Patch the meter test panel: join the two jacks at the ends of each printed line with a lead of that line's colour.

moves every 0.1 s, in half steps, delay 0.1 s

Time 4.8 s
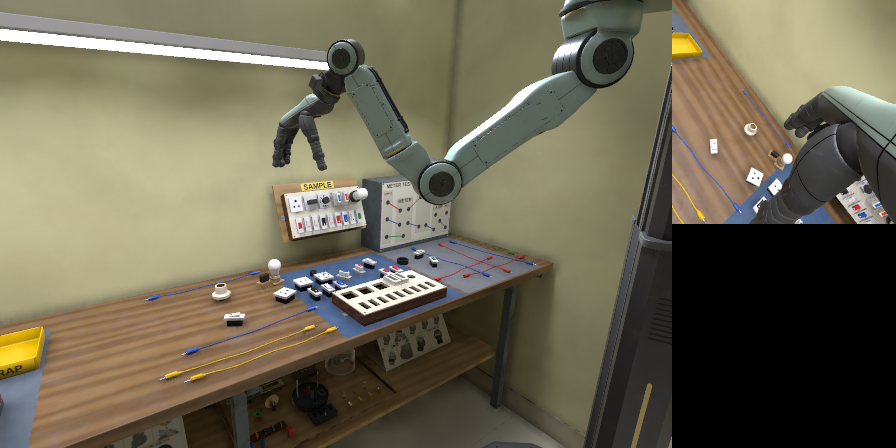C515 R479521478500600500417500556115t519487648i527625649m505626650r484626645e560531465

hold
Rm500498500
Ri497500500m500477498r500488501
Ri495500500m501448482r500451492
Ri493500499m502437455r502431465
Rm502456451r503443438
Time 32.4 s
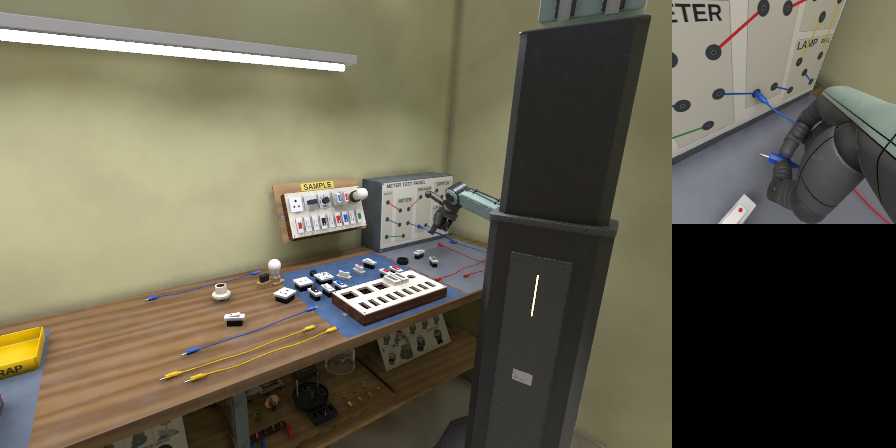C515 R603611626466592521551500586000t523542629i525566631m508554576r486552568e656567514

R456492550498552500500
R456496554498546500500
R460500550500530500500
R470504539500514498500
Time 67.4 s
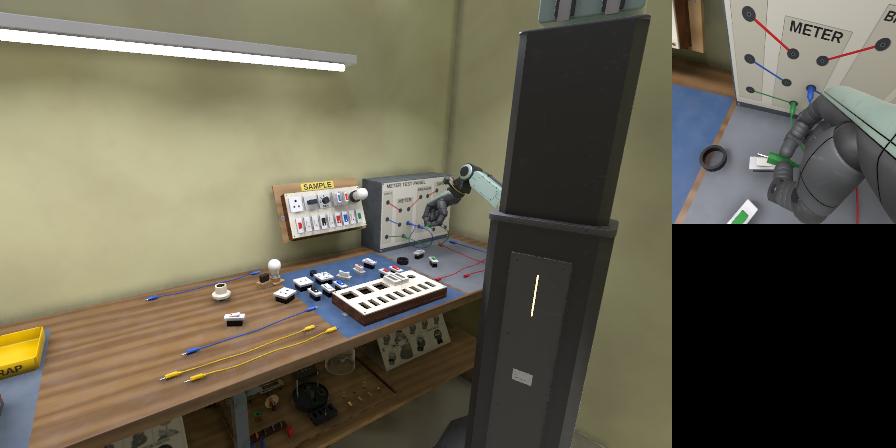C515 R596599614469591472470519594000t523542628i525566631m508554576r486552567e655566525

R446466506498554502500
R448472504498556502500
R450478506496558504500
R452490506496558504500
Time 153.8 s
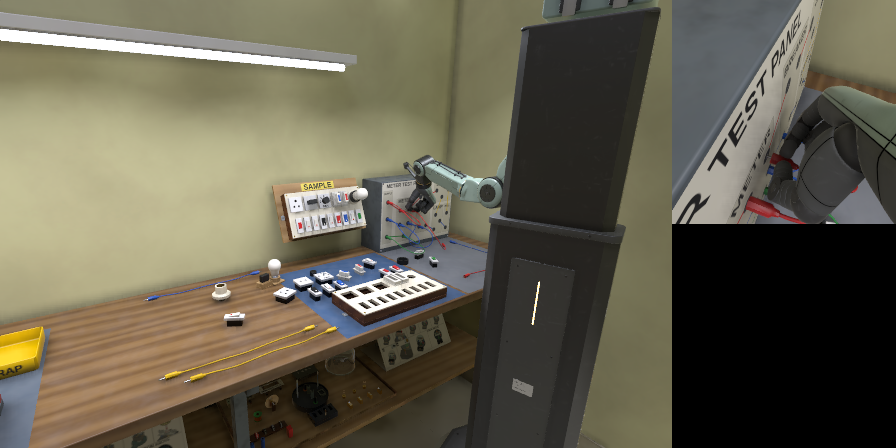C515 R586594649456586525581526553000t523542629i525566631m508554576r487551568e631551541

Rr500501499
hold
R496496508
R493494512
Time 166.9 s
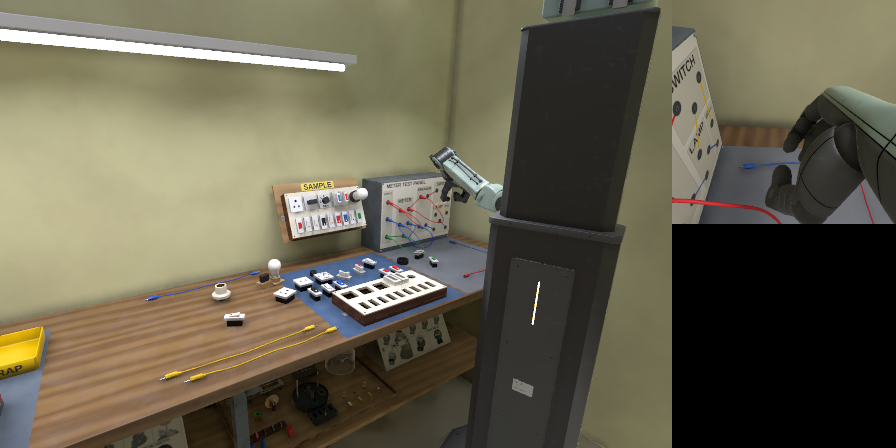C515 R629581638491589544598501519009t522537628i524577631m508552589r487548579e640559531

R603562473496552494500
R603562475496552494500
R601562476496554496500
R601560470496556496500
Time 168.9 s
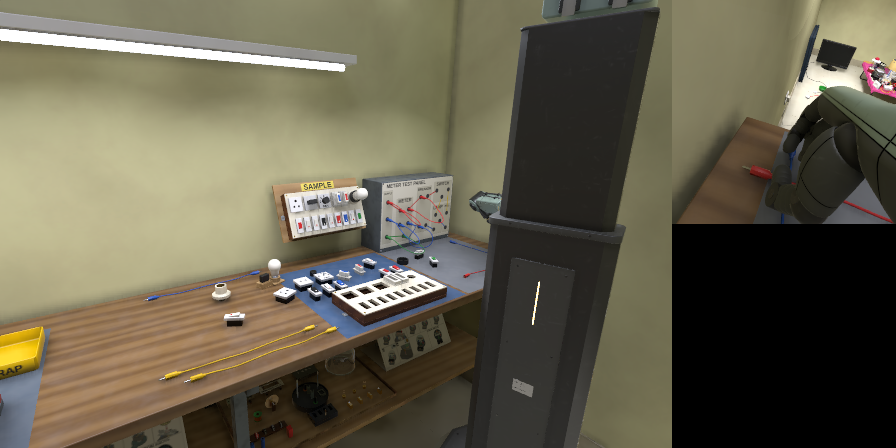C515 R693626612537591519552497415008t522537628i524576631m508552589r487548580e656555542

R521548515
R512542509
R506530504
R502516500
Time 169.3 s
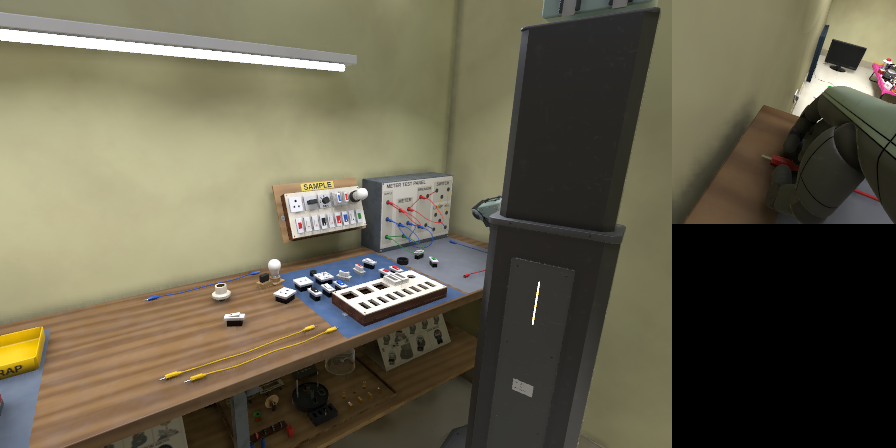C515 R698636615537591520554496416008t522537628i524576631m508552589r487548580e658552548

R500504500500498502500
hold
Rt499500501i500498500
Rt499503501i500495500
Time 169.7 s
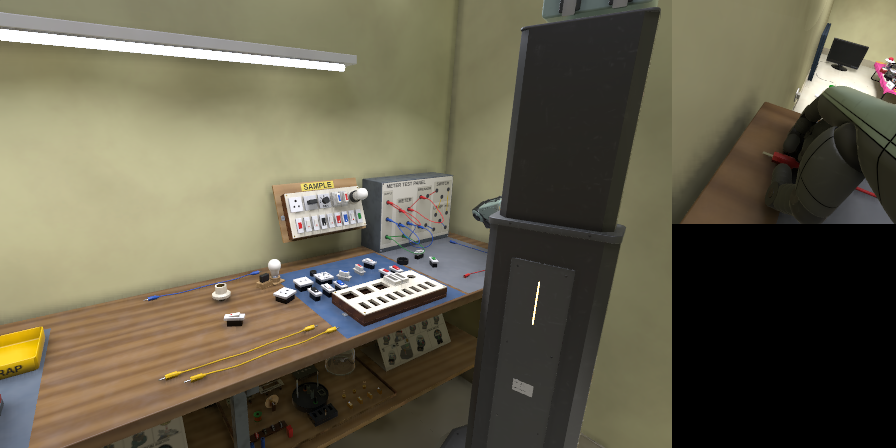C515 R698637615536591520555497417008t523537628i524576631m508552589r487548580e658551549

hold
Ri501495500
Ri501495500
Rt499502501i500495500
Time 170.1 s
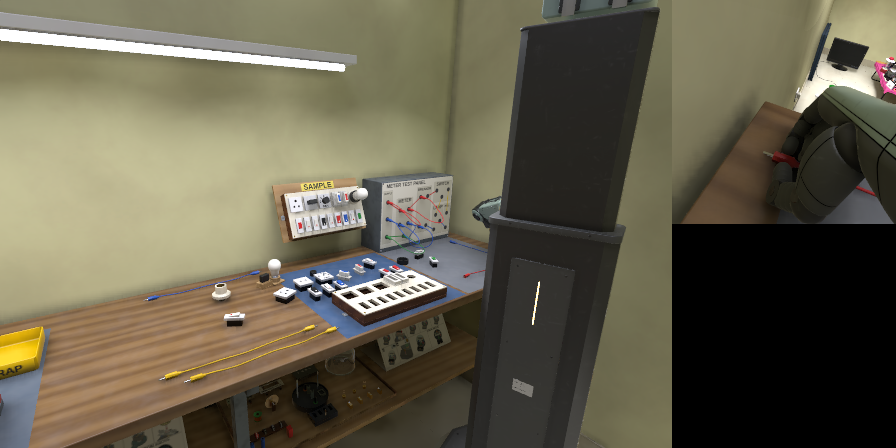C515 R698637615536591521555497417002t523540628i524571631m508552589r487548580e658551549

Rt499503501i500495500
Rt499500500i500499499
Rt500503498i501497497m500500498r500500498
Rt500505497i501494496m500500496r500500496
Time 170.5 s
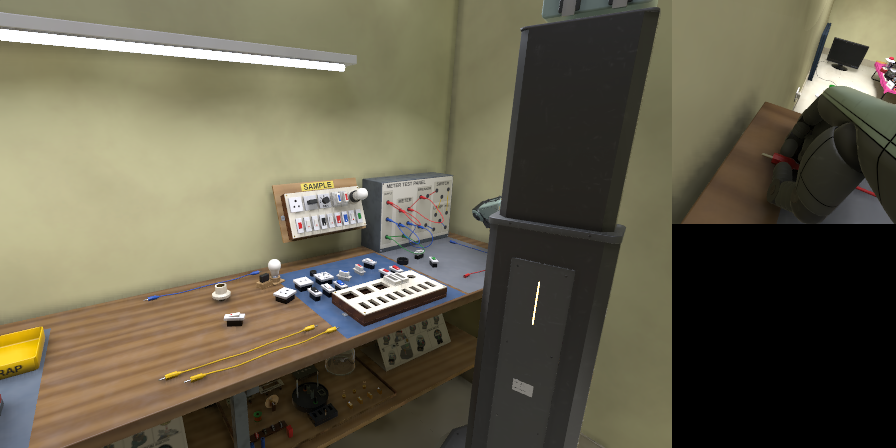C515 R698637615536591521555497417001t523540628i524568631m508552589r487548580e658551549

Rt500506497
Rt500507498i501494498m500500496r500500496
Rm500500496r500500497
Ri501494498m500500496r500500497
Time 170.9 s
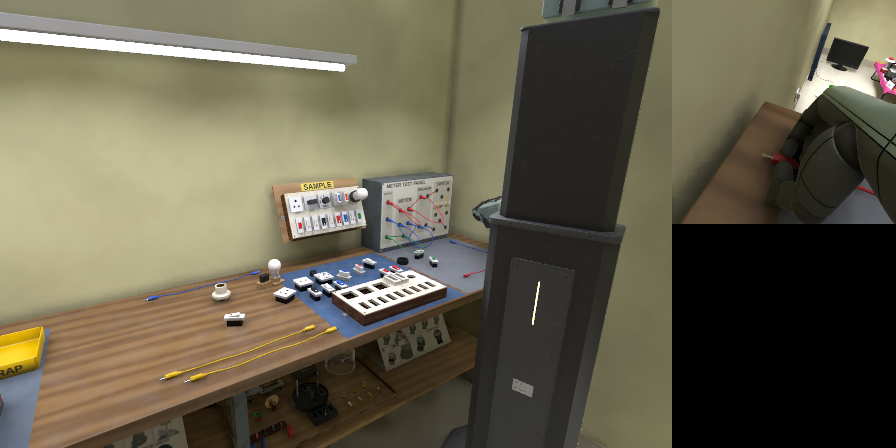C515 R698637615536591521555497417000t523541627i525566630m508552584r487548575e658551549

Rm500500496r500501497
R498500498
R490484490m500500496r500501497
R477466479500498500500
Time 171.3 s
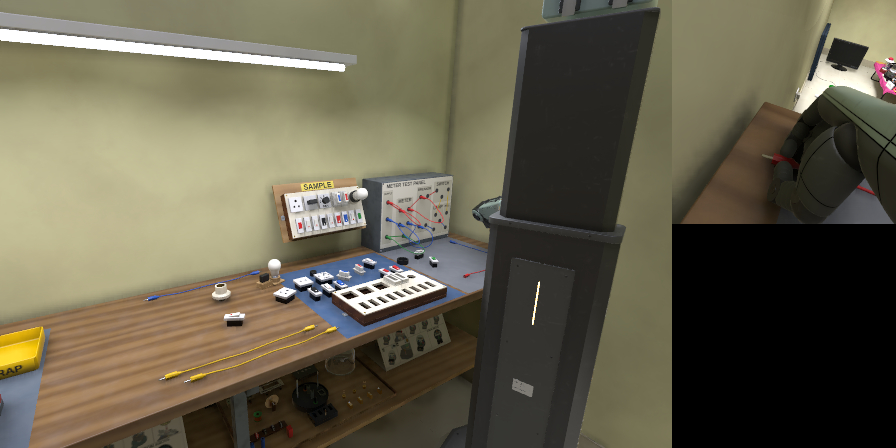C515 R697636614536591520555497417000t522541628i525566631m508552579r487550571e658553547

R454466458502494500500m500501498r500501497
R433476439500494500500t501507497m500502499
R425494429500494500500r500502499
R425512429500492500500m500501499
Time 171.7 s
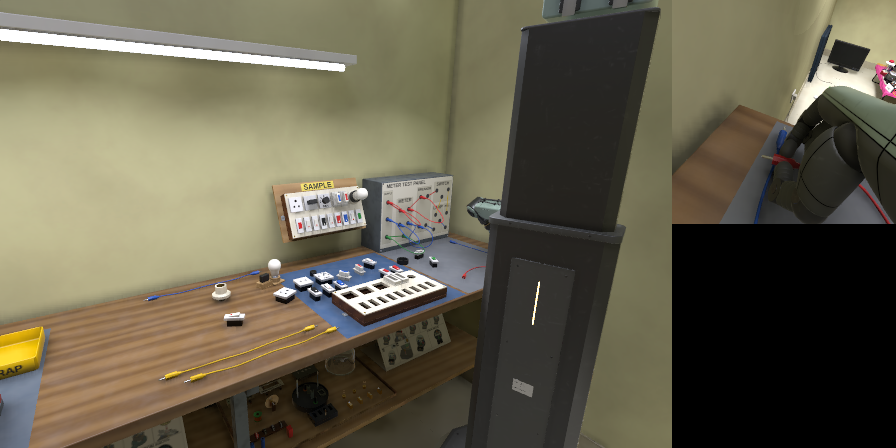C515 R684630603535591523559498419000t522541628i525566631m508554576r487551568e654561530

R444528444
R469536469
R487528489498498500500t501503499i501497499
R496512496t500499500i500501500
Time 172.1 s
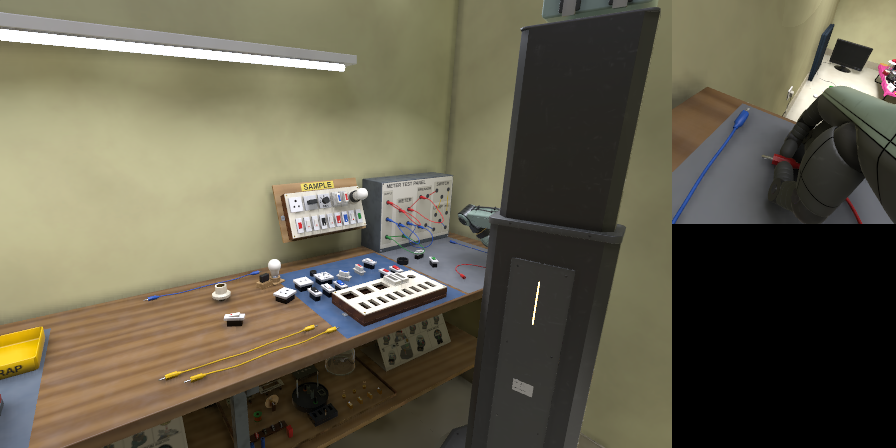C515 R676637595535591523561497421000t522541628i525566631m508554576r487552568e652563524

hold
Rt500499500
Rt500499500i500501500
R500502500t500498500i500502500
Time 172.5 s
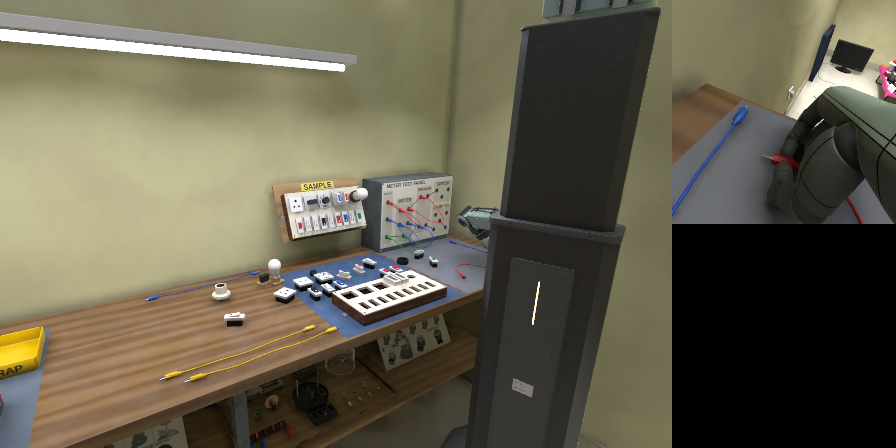C515 R675637595534591523561497421002t523540628i525567631m508554576r487552568e652563523

Rt499494500i499507500m500499503r500499502
Rt499492501i498509500m500498508r500498506
Ri499506499m500498509r500497508
Rt500495502i500502500m500499508r500498508
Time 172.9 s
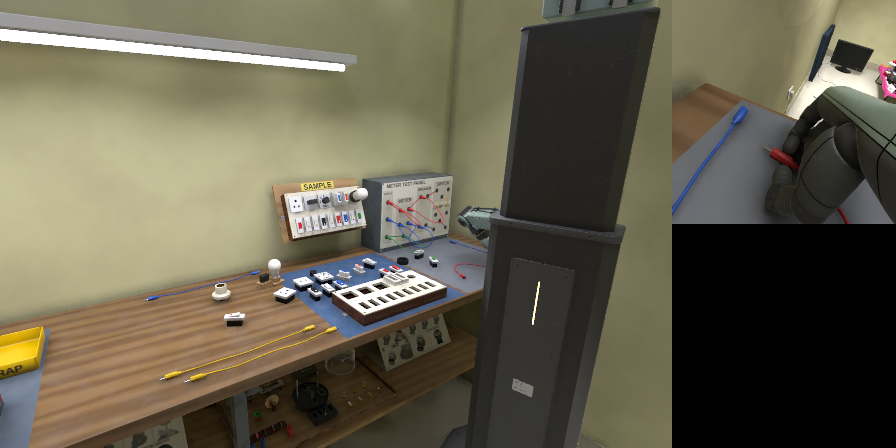C515 R675637595534591523561497421010t522535628i524576631m508552581r487550572e652563523

Rm500500506
Rt499497501i500499500r500500503
Rt499498501m500501502
Rr500500501
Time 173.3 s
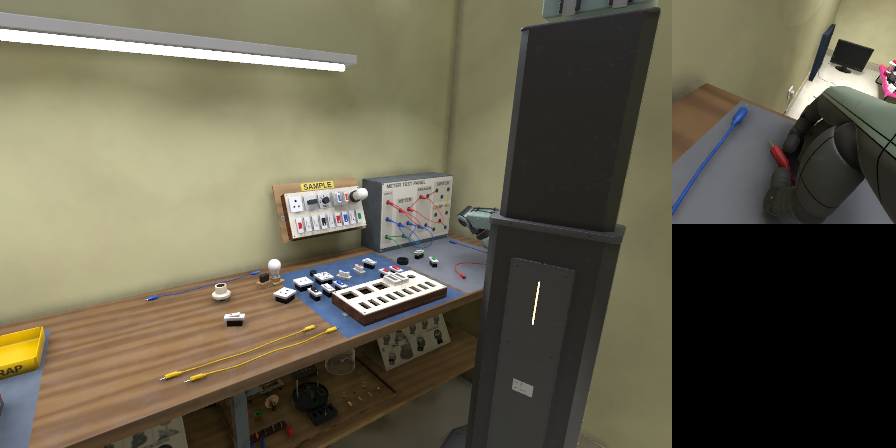C515 R675637595534591523561497421012t523533628i524576630m508552589r487549579e652563523

hold
R500500502t499498501i500501500m500500501
R495486512500492500500t500502501
R489468527500480500500t500501500i500498500
R480458547500464500500t501503498i501495498m500500497r500500498
R471460565500448498500t500501500i499500500m500501500r500500501
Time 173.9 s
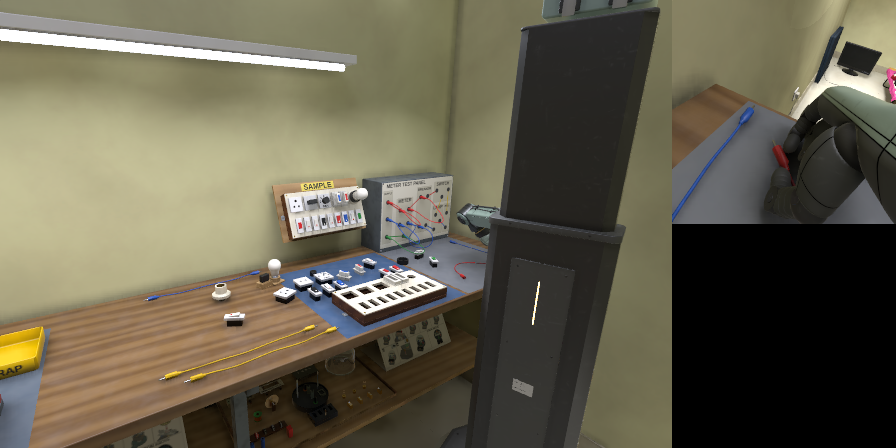C515 R674633598532591526567497426011t522534629i524576630m508552590r487549579e652563522

R467468578502440498500t500502501i500502501m500500501r500500501
R466474582502438500500
R466478582502438500500t500501500i500501500
R466480582502438500500
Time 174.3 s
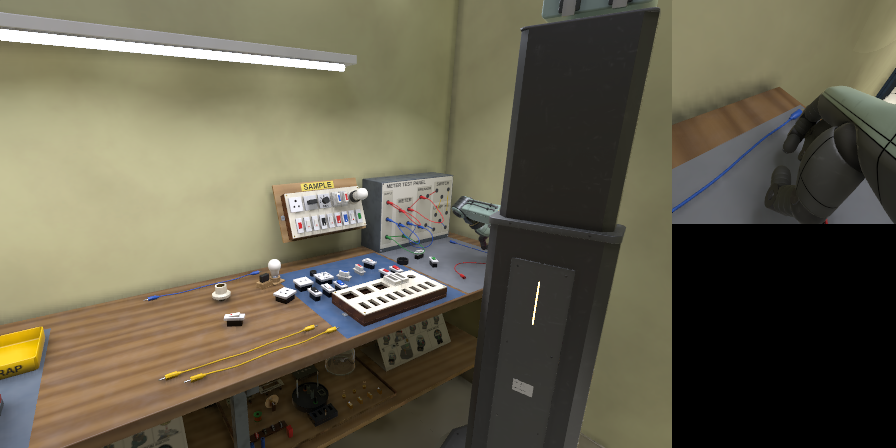C515 R667626614519591536592497460009t523536629i524576631m508552590r487549580e651564521

R468484581502438500500
R468484583502438500500
R466484586502438500500
R466484588502438502500
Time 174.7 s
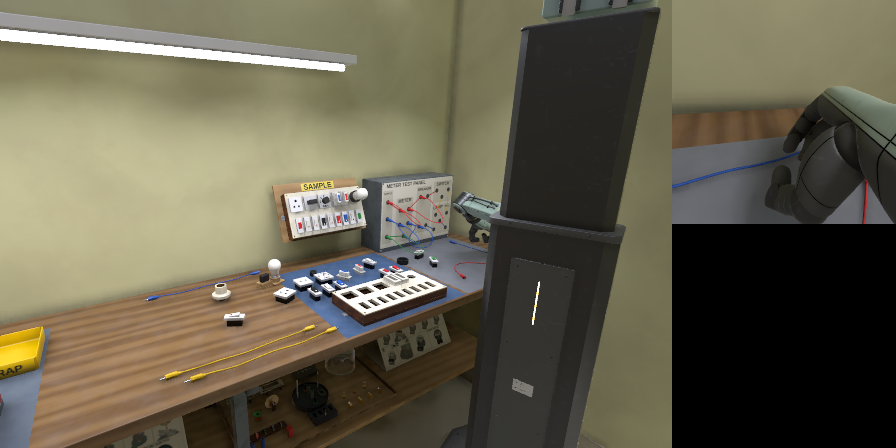C515 R659622633501591540600497506009t523536629i524576630m508552590r487549580e651564522

R466490588502438502500
R466494586504440502500
R467510576504452502500
R474526557502468500500
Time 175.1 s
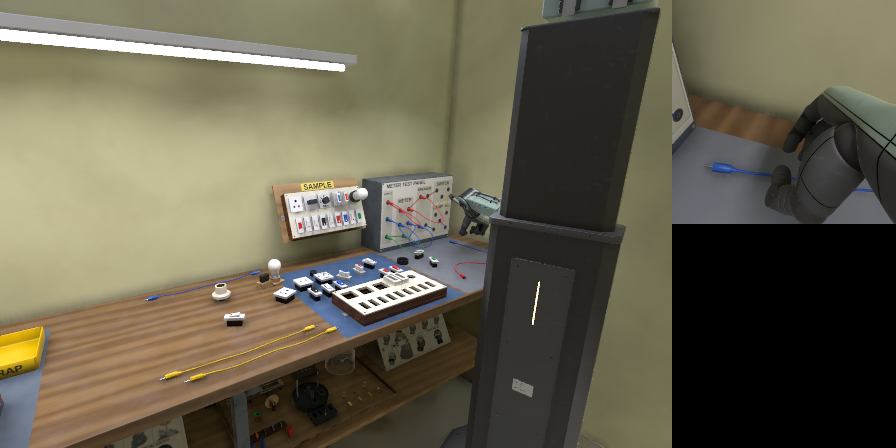C515 R651620652482591537587497550009t523536629i524576630m508552590r487549580e653561528

R483524533502482500500
R494510510502494502500
hold
hold
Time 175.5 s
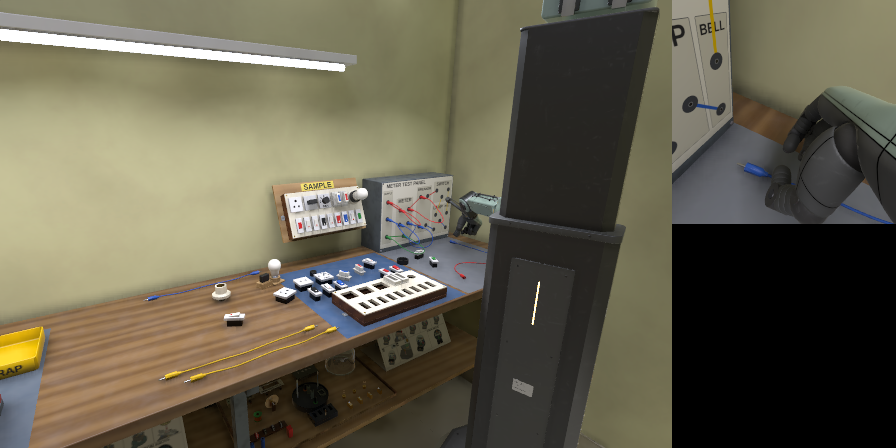C515 R646624660477591534578496563009t523536629i524576630m508552590r487549580e652559535

hold
hold
R489514517
R477528531500502500500
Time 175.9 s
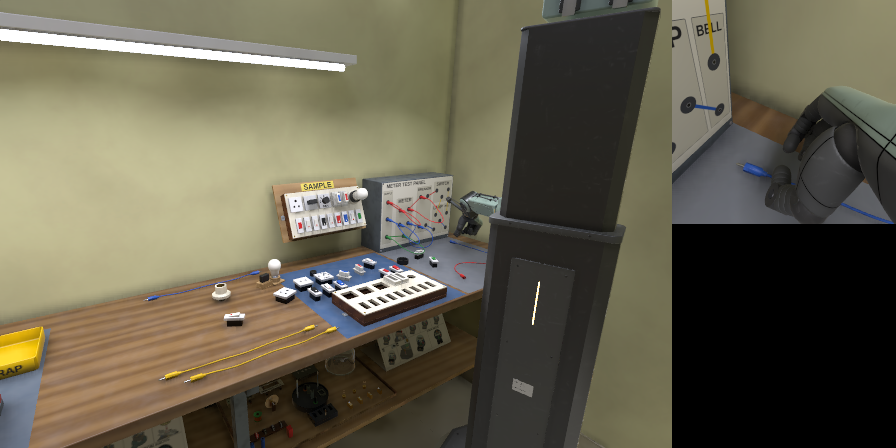C515 R647624660476591534578496563009t523536629i524576630m508552590r487549580e653559534

R477540531
R483550523500502500500
R491544512
R496532504
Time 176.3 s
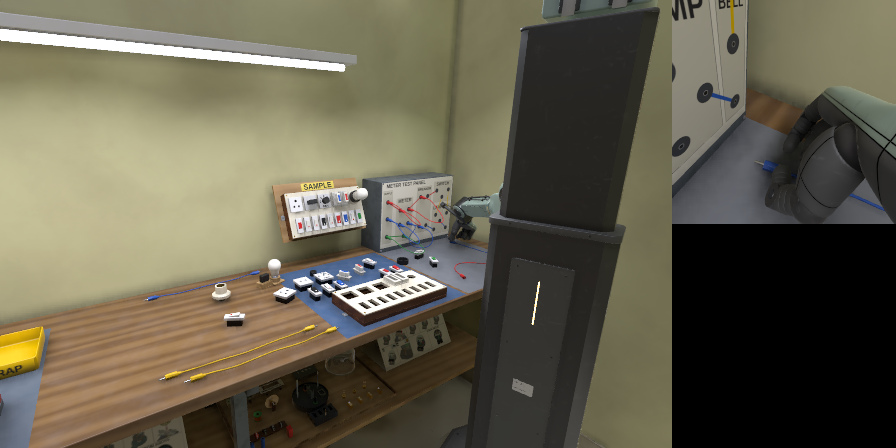C515 R642633666477591535579497562009t523536629i524576630m508552590r487549580e649553545

R500518500
hold
hold
R500504500t499500501i500499500
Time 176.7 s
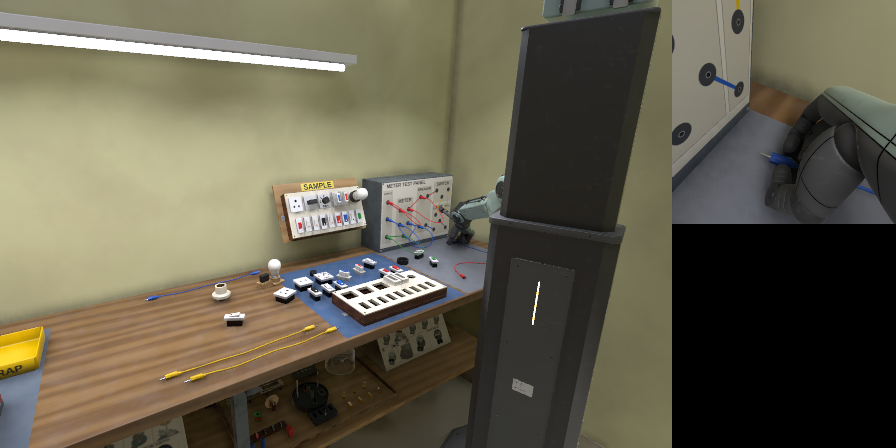C515 R642637667477591535579496562008t523537628i524576630m508552590r487549580e648550549

Rt499504501i500495500
hold
Ri501495500
Ri501495500
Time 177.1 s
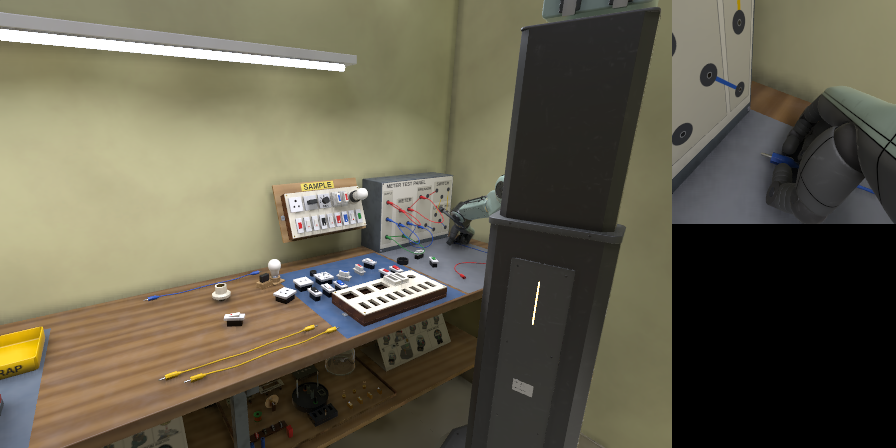C515 R642637667477591535579497562004t523539629i524573631m508552590r487549580e648550549

Ri501495500
Rt499503500i500495500
Rt500500499i500499499
Rt500503498i500497498m500500498r500500498
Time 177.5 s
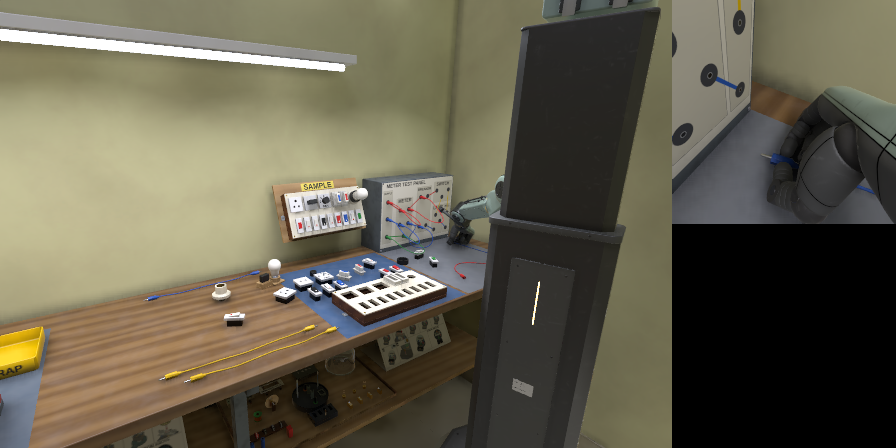C515 R641637667477591535579497562001t522540629i525568631m508552590r487549580e648550549

Rt500505497i501495496m500499496r500500496
Rt500506498i501494497
Rt500507498i501494497m500500496r500500496
Ri501494498m500500496r500500497
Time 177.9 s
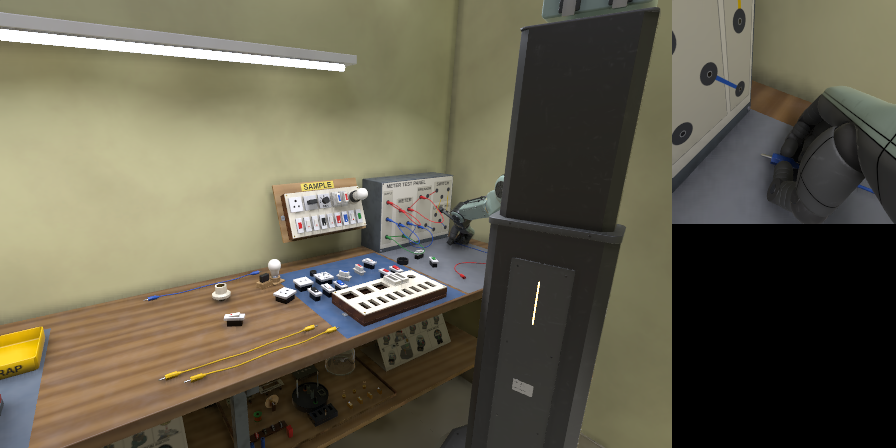C515 R642637667477591535579497562000t523541627i525567630m508552586r487549576e648550549

Rm500500496r500500497
Rm500500496r500501497
R502500498m500500496r500501497
R502480496500498500500
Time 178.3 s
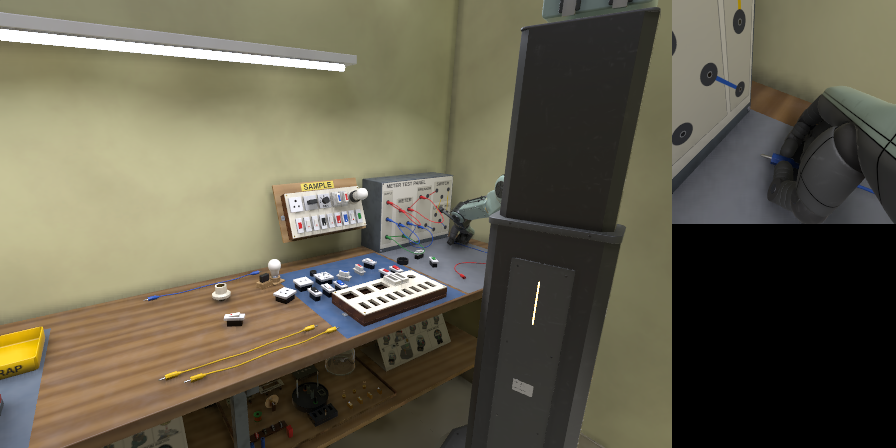C515 R642637667477591535579496562000t523541628i525567630m508552581r487549572e648551549

R500452496500496502500t500505498i501495497m500501497r500501497
R498432492500494504500t501503499i501497498
R499426486502492504500t501504499i501496498m500501498r500501498
R501426484502490504500t501505498i501495498m500501498r499501499
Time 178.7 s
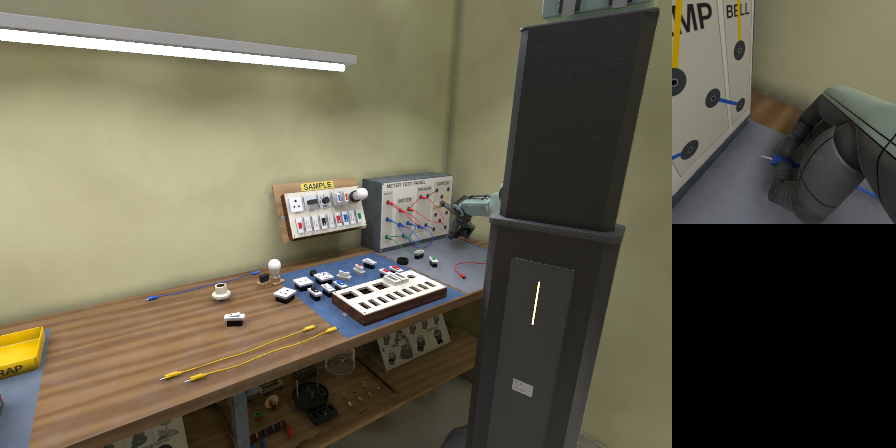C515 R641628666475591534577497564000t522541628i525567630m508553577r487550569e650555543

R499420484500490504500t501506497i501494497
R499410482500488504500t501507497
R499400478500486504500
R499388474500486506500t501508497i501493497
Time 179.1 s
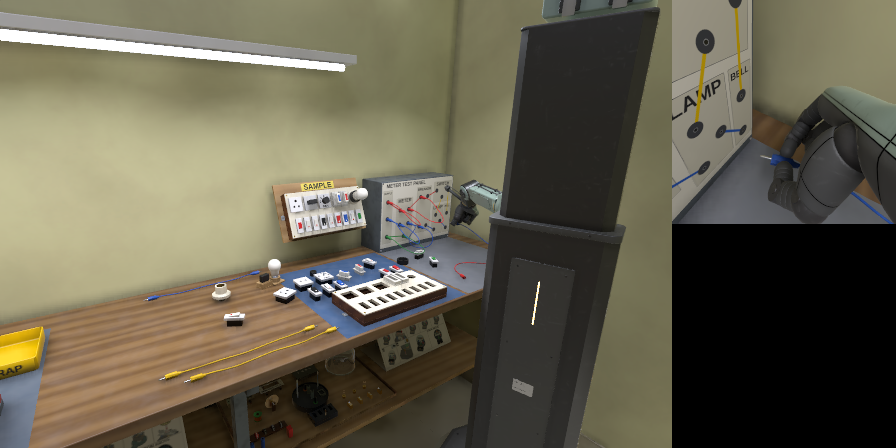C515 R641610662470589533572499569000t522541628i525567630m508554575r486551568e653559534

R499380470500486506500
R497378470500486506500
R497380470500486506500
R497378468498486506500
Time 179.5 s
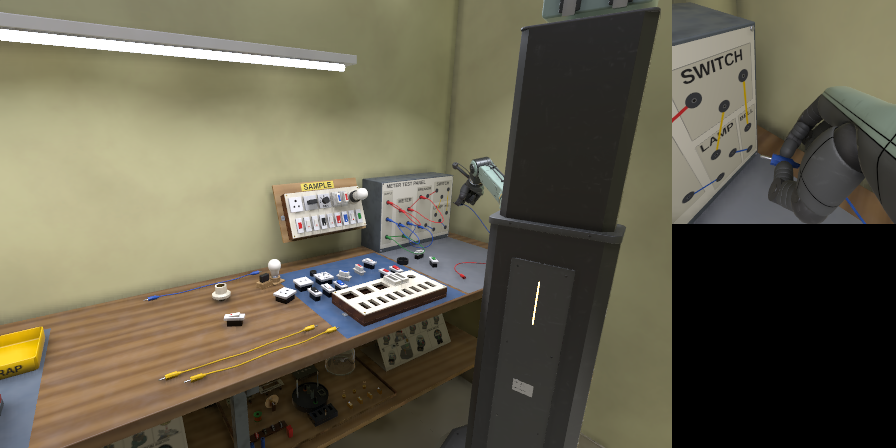C515 R640581654462587530564501577000t522542628i525567631m508554575r486551568e655561531

R495380466498488506500
R492378462498492506500
R494386458496494506500
R500406452496498506500
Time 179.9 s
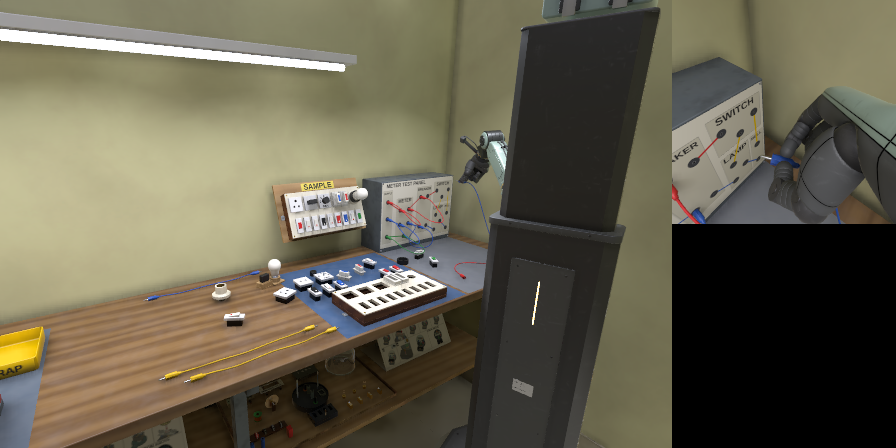C515 R639555646457586527558504581000t522542628i525567631m508554575r486551568e655558536

R510440450494502506500
R524502453494506504500
R536560464494510500500
R539600478492512500500
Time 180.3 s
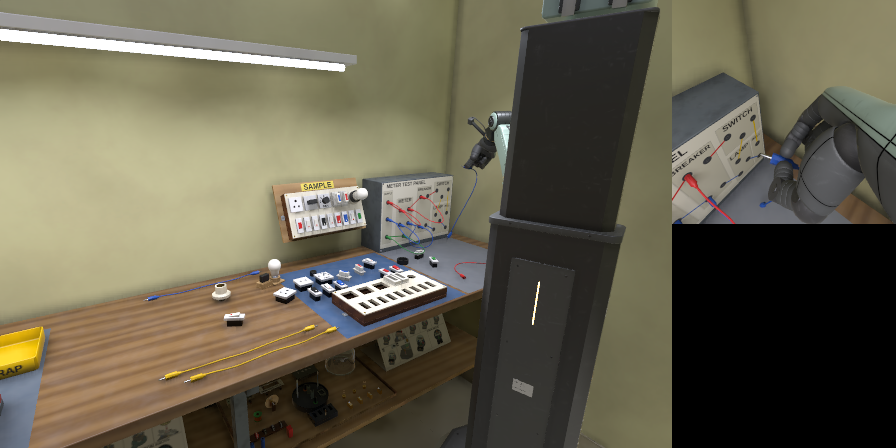C515 R641546637454585526559507580000t522542628i525567631m508554575r486551568e656559535

R536616492492514500500t501505498i501494497
R524622507494516498500t501504498i501495497
R513622519494516498500t501505498
R499620532494516498500i501494497
